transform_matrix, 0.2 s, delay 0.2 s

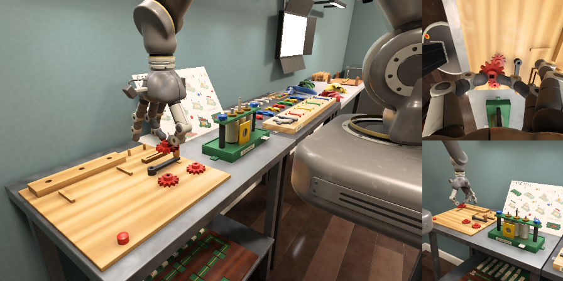R 499 125 148, 0 0 -100, 100 -2 0, 16, tips 0 -22 159, 30 96 176, 0 17 161, -30 95 176. Base. Camera 25 496 384, 61 -70 -37, -75 -66 0
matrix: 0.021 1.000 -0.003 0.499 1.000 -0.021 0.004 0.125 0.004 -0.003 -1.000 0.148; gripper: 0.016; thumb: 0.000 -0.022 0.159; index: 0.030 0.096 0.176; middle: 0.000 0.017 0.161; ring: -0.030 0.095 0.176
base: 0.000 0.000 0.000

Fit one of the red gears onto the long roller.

matrix: -0.008 1.000 -0.001 0.510 1.000 0.008 -0.003 0.026 -0.003 -0.001 -1.000 0.174; gripper: 0.001; thumb: 0.000 -0.013 0.154; index: 0.030 0.095 0.176; middle: 0.000 0.004 0.153
